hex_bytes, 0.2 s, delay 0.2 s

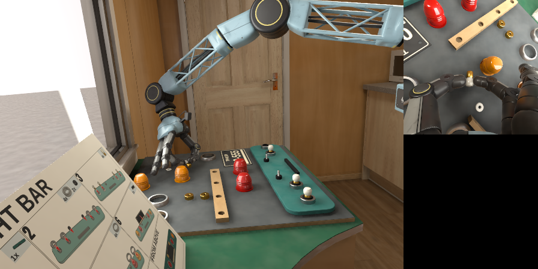R -82 341 902, 30 81 -50, -70 -17 -69, 13, tips 0 -21 158, 30 109 169, 0 15 160, -30 114 166. Base. Camera 381, -2 26 97, 100 9 0

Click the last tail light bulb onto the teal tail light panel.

80C80A7DF7B96608BEFFF80080D7FF8007D781B8007E97FD8007E6817800800800
